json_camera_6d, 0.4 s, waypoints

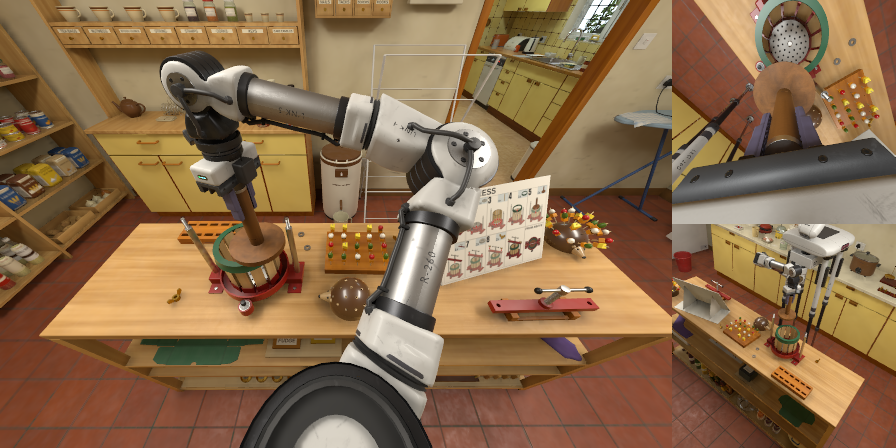R -188 -32 462, 1 72 69, 35 -65 68, 32. Base. Head 0 44. Camera 666, 0 -72 -70
{"arm": {"position": [-0.188, -0.032, 0.462], "rotation": [-0.936, -0.237, 0.258, 0.351, -0.649, 0.675], "gripper": 0.032}, "base": [0.000, 0.000, 0.000], "head": [0.000, 0.768]}

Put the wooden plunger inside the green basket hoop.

{"arm": {"position": [-0.254, -0.063, 0.519], "rotation": [-0.963, -0.187, 0.195, 0.271, -0.666, 0.695], "gripper": 0.000}, "base": [0.000, 0.000, 0.000], "head": [0.000, 0.768]}
